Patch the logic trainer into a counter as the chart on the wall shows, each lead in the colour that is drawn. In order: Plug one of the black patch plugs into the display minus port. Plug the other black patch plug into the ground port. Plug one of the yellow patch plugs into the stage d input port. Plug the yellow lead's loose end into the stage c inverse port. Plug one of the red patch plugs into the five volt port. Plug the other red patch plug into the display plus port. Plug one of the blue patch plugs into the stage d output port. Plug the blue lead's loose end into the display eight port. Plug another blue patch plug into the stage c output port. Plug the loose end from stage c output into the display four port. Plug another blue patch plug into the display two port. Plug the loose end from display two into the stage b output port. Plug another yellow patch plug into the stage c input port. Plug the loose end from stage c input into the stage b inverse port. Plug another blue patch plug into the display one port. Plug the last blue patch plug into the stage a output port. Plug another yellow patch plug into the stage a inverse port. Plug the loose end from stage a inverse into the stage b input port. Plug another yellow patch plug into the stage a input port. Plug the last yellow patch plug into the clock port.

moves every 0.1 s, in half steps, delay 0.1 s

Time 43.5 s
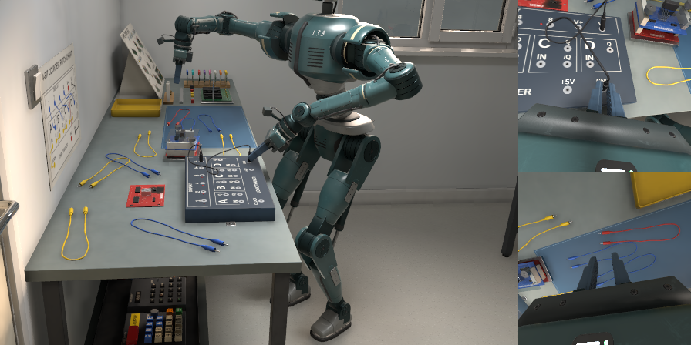C521 R424614778484599500495499600026e467563845 L498643652428568510514500599009e601573622

L498502499
hold
hold
hold
L500502500499498497516
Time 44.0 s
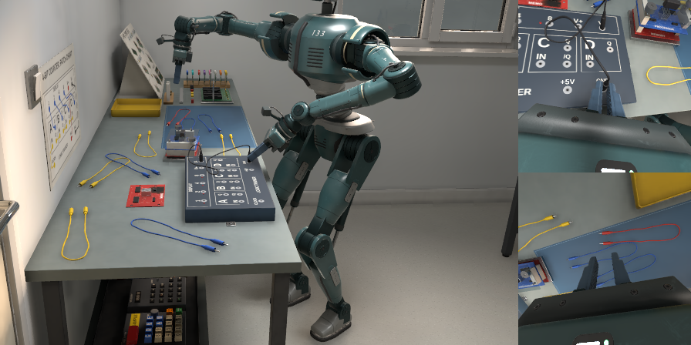C521 R424613778484599500495499600026e467563845 L498643652429569510514500599009e600572621

hold
L500502500499500497500
hold
hold
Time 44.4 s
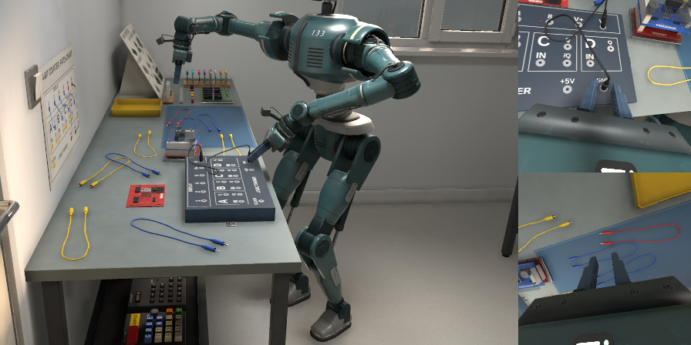C521 R424613778484599500495499600026e467563845 L498643652430571509513500599025e599571621

R508504496499494497500 L508490498
R518510488499484490500 L521478497
R535516476502468482500 L543456490500498500500
R554522466505452474500 L564436483499496497500
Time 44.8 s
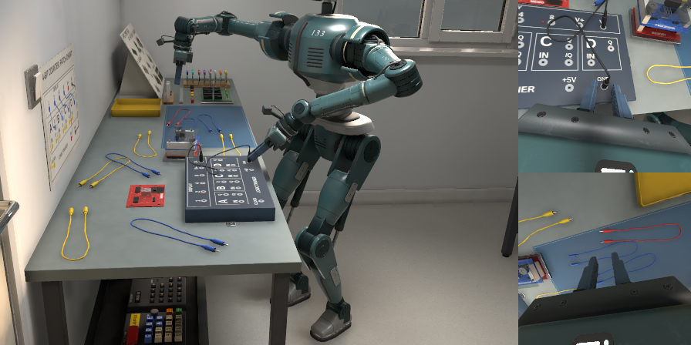C521 R426615776488599499487500599026e466562843 L501640651430571509513500599025e605569622

R569520457509440468500 L568424459499488494500
R577514453515436467500 L560426432499476490500
R578508451519434467500e450460426 L551436409502460482500
R579504454523436469500e451458415 L548446402502448475500
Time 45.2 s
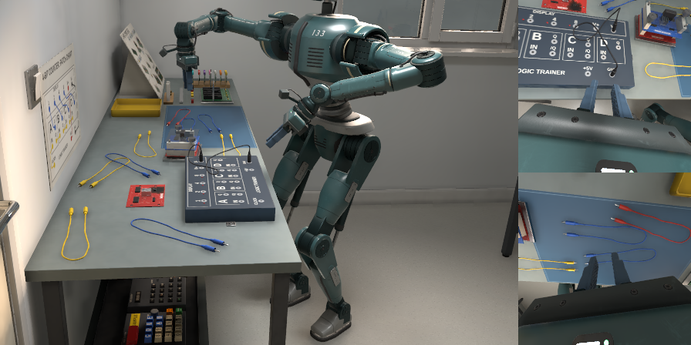C521 R441618767510599507447499585026e458556832 L514625641433574500500500600025e623564627

R575502456525436473500e453462401 L545460410503440473500
R575500456528434476500e457464385 L543474425506436473500
R573504455530436479500 L541486441509432472500
R571510454533436483500 L541492453513432473500
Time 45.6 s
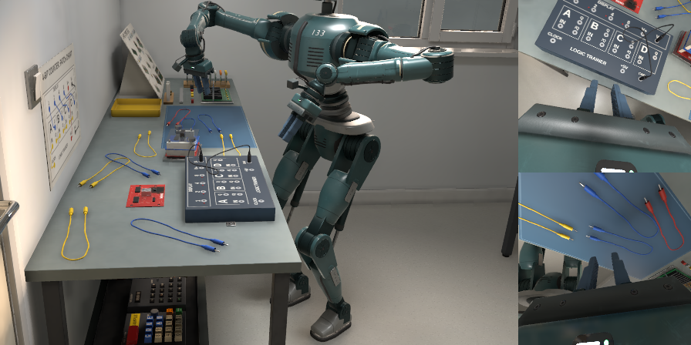C521 R456619758519593533414500551026e448549809 L523618624453586479459500591025e622561627

R569522454535436487500 L545494458515432477500e472478491
R568538452536434493500 L554496462519434479500e483480496
R560564456534442496500 L573492462520436480500
R551590459527452499500 L592488463523440484500
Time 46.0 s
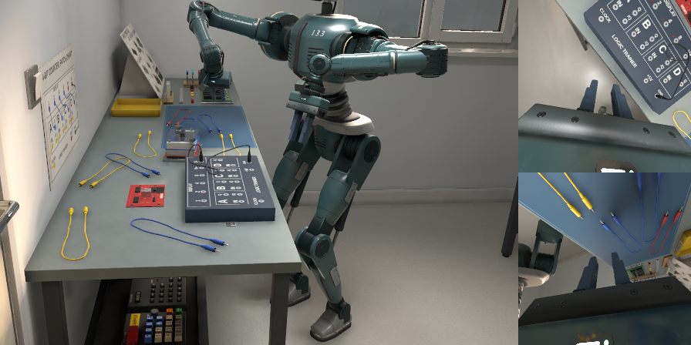C521 R471625748503579561400500506026e446551775 L533617615480594474421501562025e619558627

R536600471519466501500 L597484466519450489500
R522592481511478502500e523562422 L590484473513464492500
R511570491504488501500e515544455 L567488482508478496500
R505548496e510528478 L544494491504488498500e528516516
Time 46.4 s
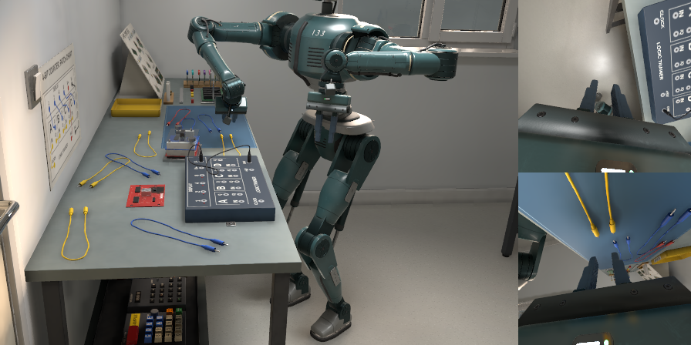C521 R478644742489571570401500484026e451564756 L552614609495598482406502533025e630562631

R501524498 L522498496503494499500
L508500498
hold
R500500500
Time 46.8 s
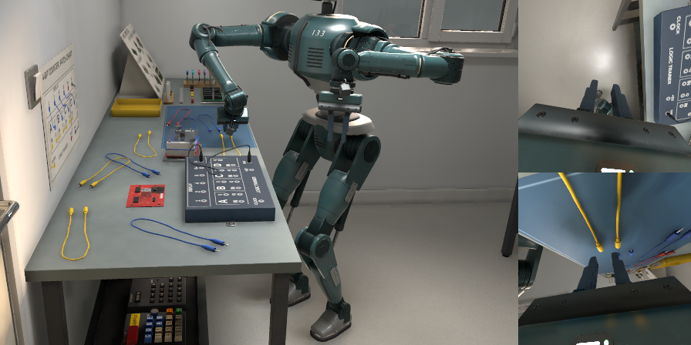C521 R478649742488571570401500483026e451566755 L556613608496599484404501529025e632564632

hold
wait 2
R502504504
R503508507500502500500
R503508509
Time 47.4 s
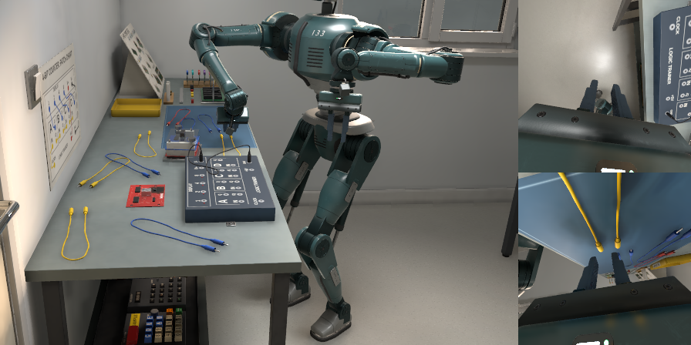C521 R478649742488571570401500483026e451567756 L556613608496599483404501529025e632564632

R503508509501504503500
R503510507
R501512503500502500500
R500512500
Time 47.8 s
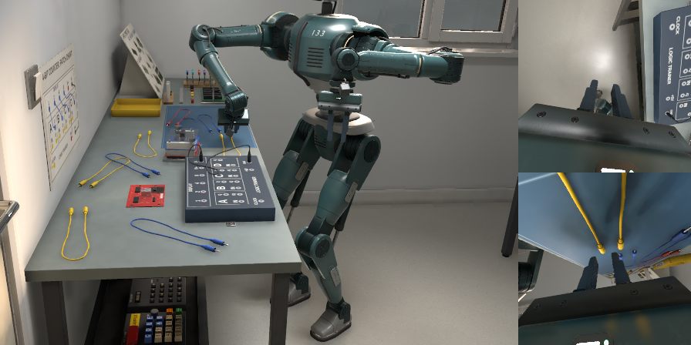C521 R479651744489570570401499485026e451568756 L556613608496599483404501529025e632564632

R500512500
R500512500
R500512500
R500512500
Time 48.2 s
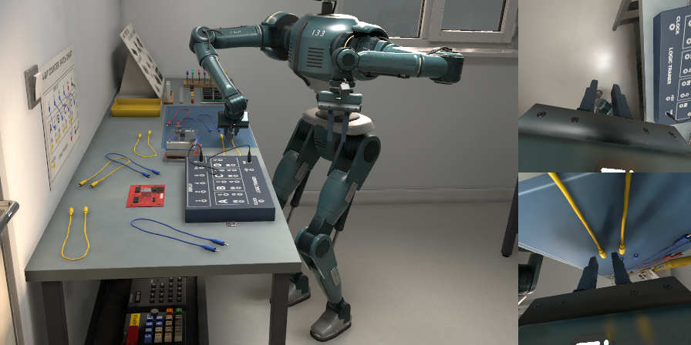C521 R479654744490571570401500486026e451570756 L556613608496599483404501529025e632564632

R500512500
R500512500
R500512500
R500500500
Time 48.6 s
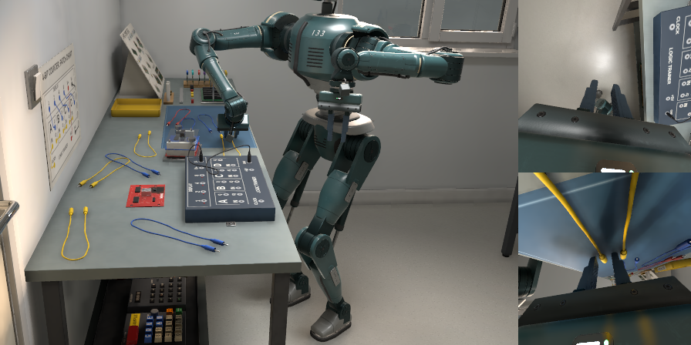C521 R479655744489570570401500485026e452571755 L556613608496599483404501530025e632564632

hold
hold
hold
hold
hold
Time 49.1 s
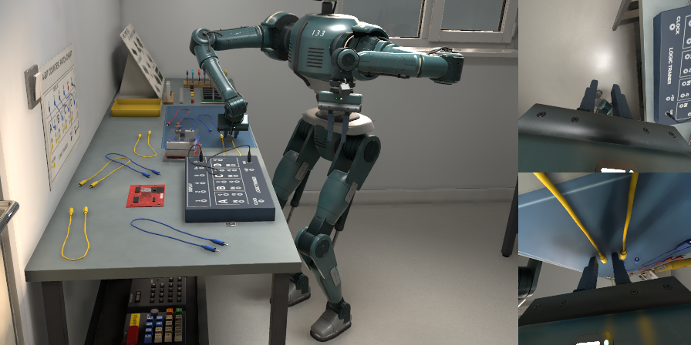C521 R479655744489571570401500485026e452571755 L556613608496599483404501529025e632564632

R500500500500500500474
hold
hold
hold
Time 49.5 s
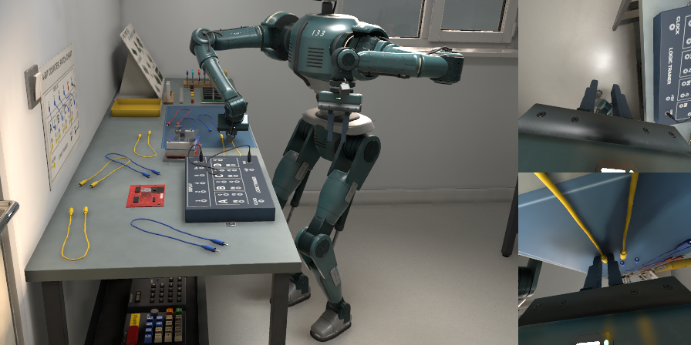C521 R479655744489571570401500485010e452571755 L556613608496599483404501529025e632564632

R501498498
R501482498
R501458498
R500424493496500499500
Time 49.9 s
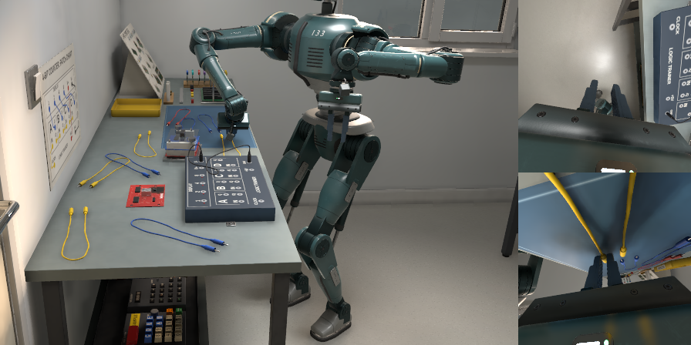C521 R479651744489571570401500485010e451568756 L556613608496599483404501529025e632564632

R501396484489502498500
R504382462478502497500
R507384440466504494500e497418537
R510400413454506493500e502430530
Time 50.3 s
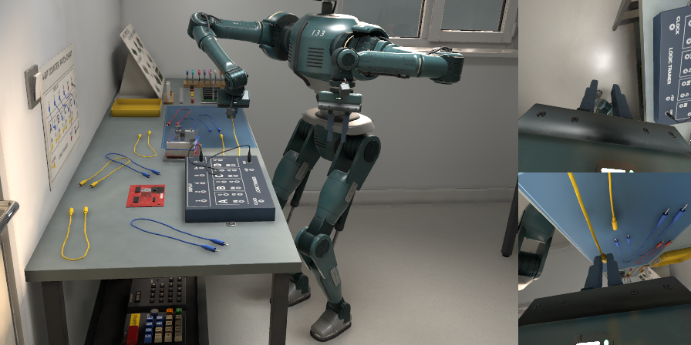C521 R480626734493583555401500488010e449553763 L556613608496599483404501529025e632564632

R511418390445508492500e503450524
R513444369435508493500e504472512
R512464355430508494500e501488506
R512480347427508495500e502502494
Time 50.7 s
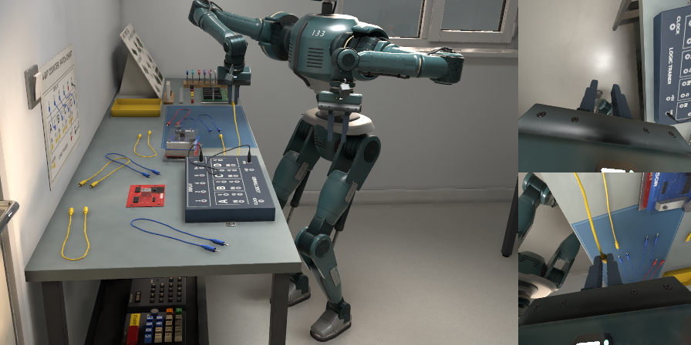C521 R482615710498598519400500493010e450546766 L556613608496599483404501529025e632564632

R511492342427510495500
R510500341426510496500
R508504340423510500500
R507516349422510501500
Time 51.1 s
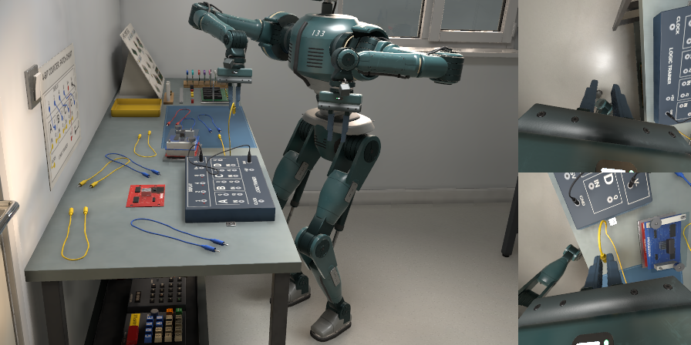C521 R484614678500594467400500500010e450550762 L556613608496599483404501529025e632564632

R506532365422510501500
R505572405440506501500
R504602443461502501500
R503600449481502499500
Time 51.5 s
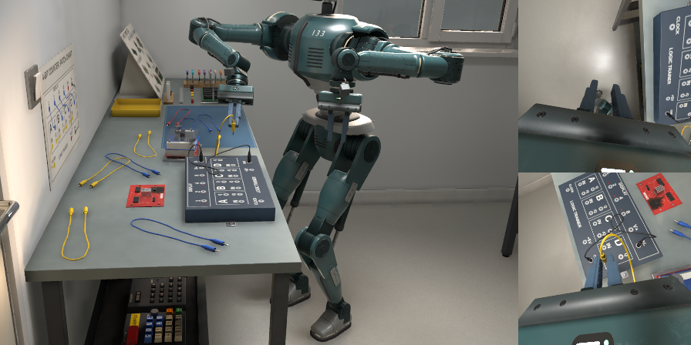C521 R485626657497573432400500505010e450567758 L556613608496599483404501530025e632564632

R499570440
R499538447499500502500
R500516464
R501504481
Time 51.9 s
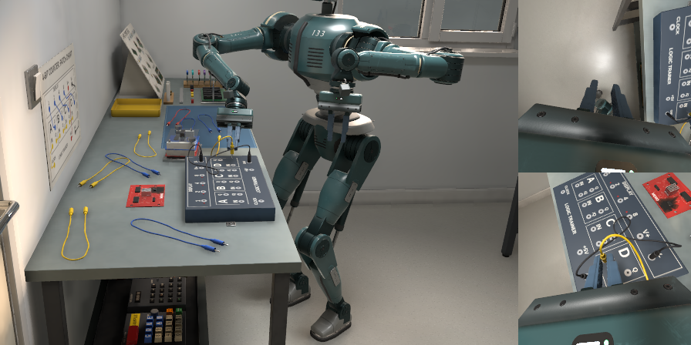C521 R484635646496571429400500505010e455574750 L556613607496599483404501529025e632564632

hold
R500502500
hold
hold
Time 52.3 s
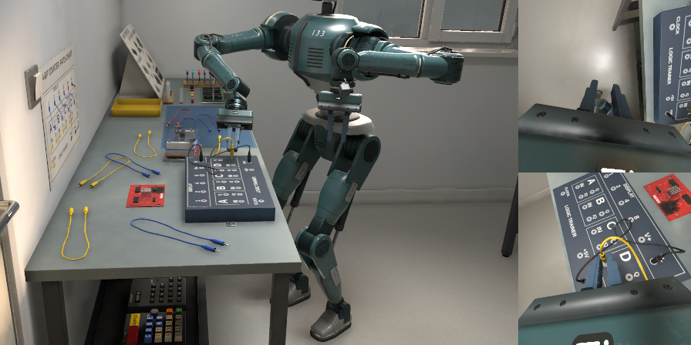C521 R484636646496571429400500505010e455574749 L556613608496599483404501529025e632564632

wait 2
R504510498
R508516496
R508518496
R503514499
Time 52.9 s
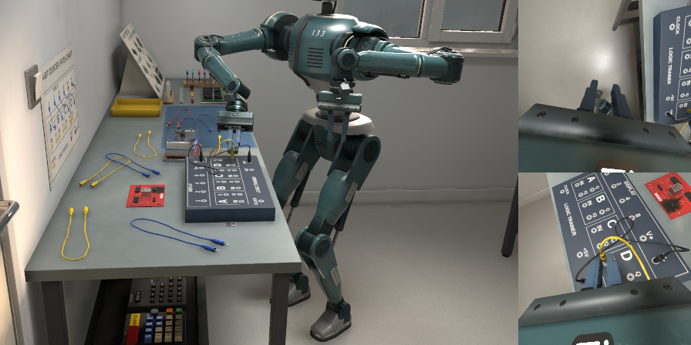C521 R485638645497571429400500505010e456576748 L556613608496599483404501529025e632564632

R500512500
R500508500
R500508500
R500510500
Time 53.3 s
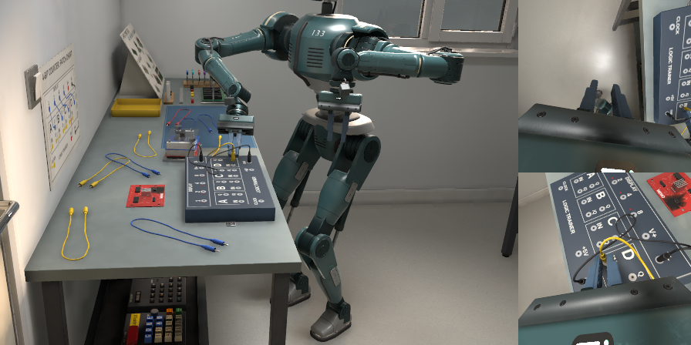C521 R486640645496571429400500505010e456577748 L556613608496599483404501529025e632564632

R500508500
hold
hold
hold
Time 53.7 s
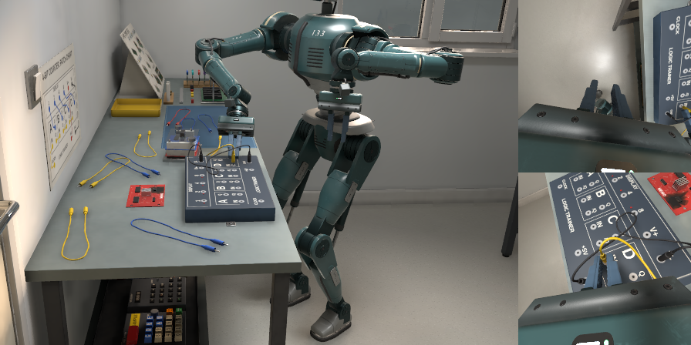C521 R486641645497571429400500505010e456578748 L556613608496599483404501529025e632564632

R500504500
R500506500
R500510500
R499514502
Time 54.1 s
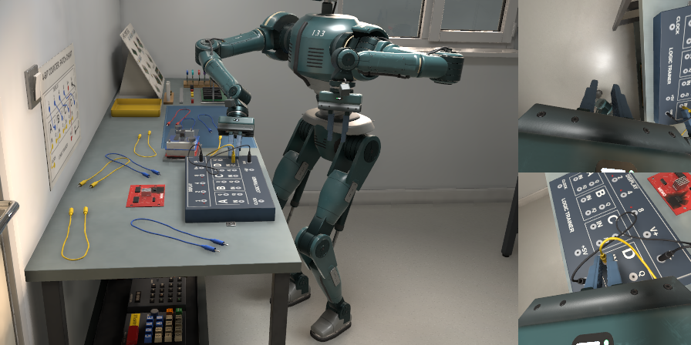C521 R486641645496570429400500505010e457579748 L556613608496599483404501529025e632564632

R499514502
R499518502
R501520503
R501522503
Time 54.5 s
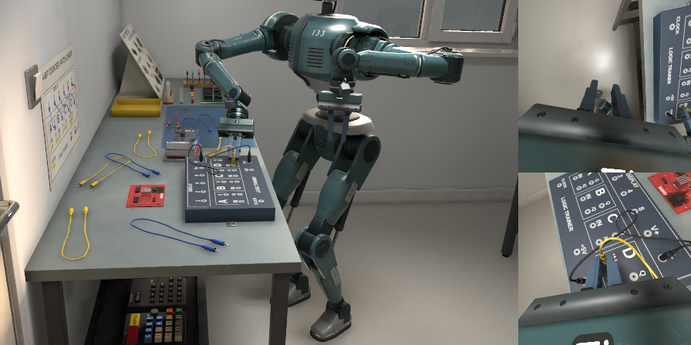C521 R486643645497570429400500505010e457580748 L556613608496599483404501529025e632564632

R501522503
R499526504
R499532504
R499536504
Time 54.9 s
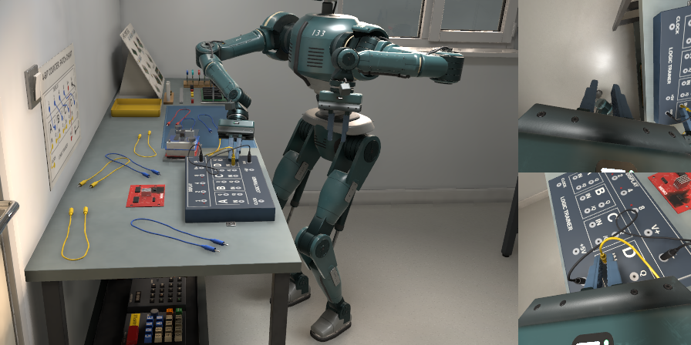C521 R486643645496568427400499505010e457581749 L556613608496598483404501529025e632564632

R498502499503500499500
R500502500506500499500
hold
hold
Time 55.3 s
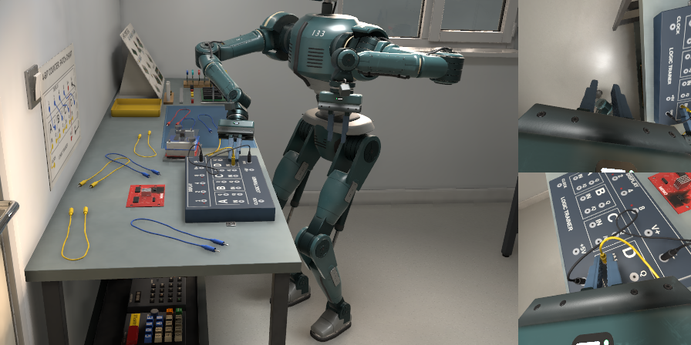C521 R486643645497569428400500504010e457581749 L556613607496599483404501529025e632564632

hold
hold
R499502502503500499516
hold
R501502503503500499500
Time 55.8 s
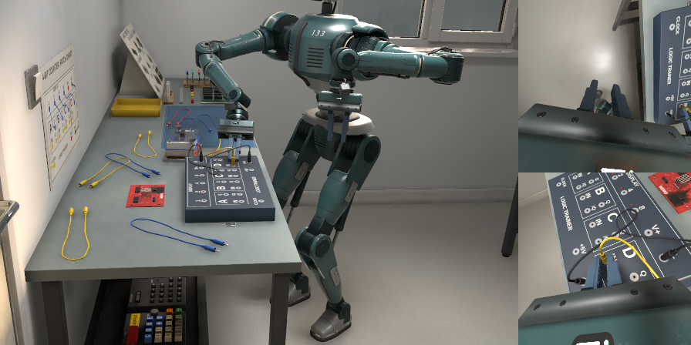C521 R486644645497570429400500505020e457580748 L556613608496599483404501529025e632564632

hold
R501496503
R500486514
R500468533501502498500
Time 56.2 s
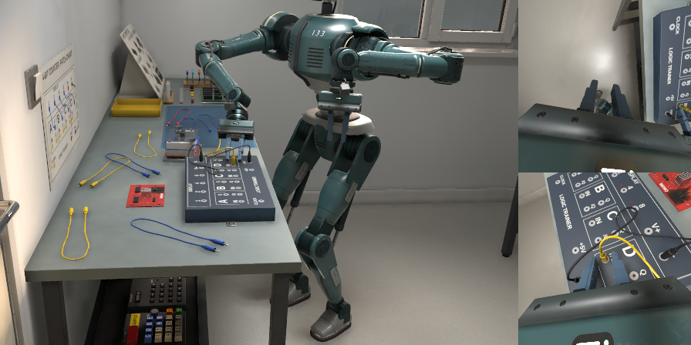C521 R486643646497571429400500505026e456579749 L556613608496599483404501529025e632564632

R498442561503504499500
R490424584504510501500
R469418602510524499500
R450426611516536498500
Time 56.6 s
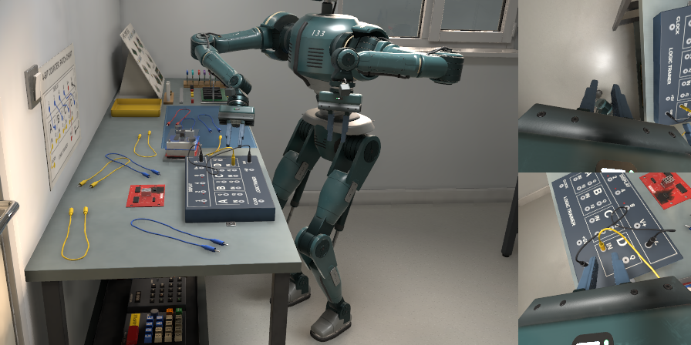C521 R483629662491573432401500513026e449570761 L556613608496599483404501530025e632564632

R436442621519544496500
R430460627521546494500
R427474632521548494500
R429482633520548492500
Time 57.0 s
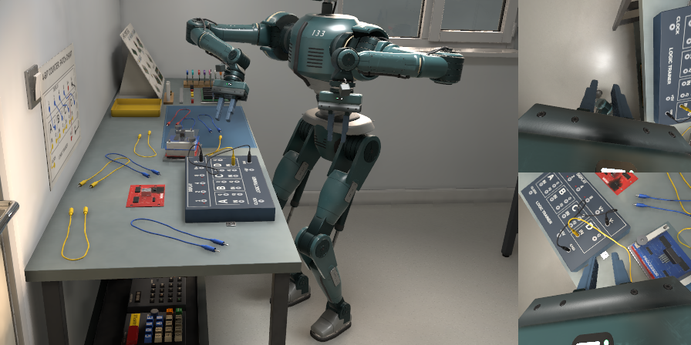C521 R471619685477581446408500540026e444561780 L556613608496599483404501530025e632564632

R430488634518548491500
R429492635518548488500e506484607
R429496635516548487500e513490614
R431496637514548486500e524494616
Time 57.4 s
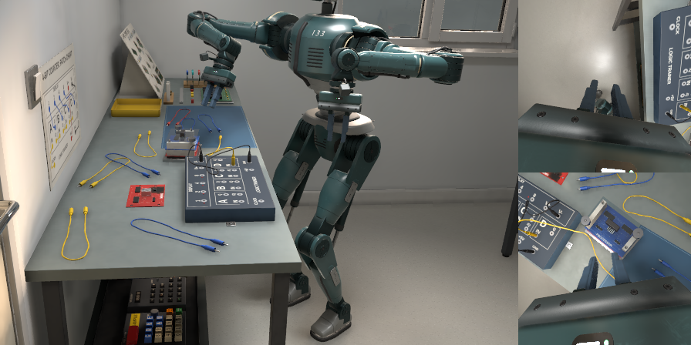C521 R455617716468589468429500571026e445558802 L556613608496599483404501530025e632564632

R431496637514548486500
R434496636513548484500
R434494632511546483500
R434492632509546482500
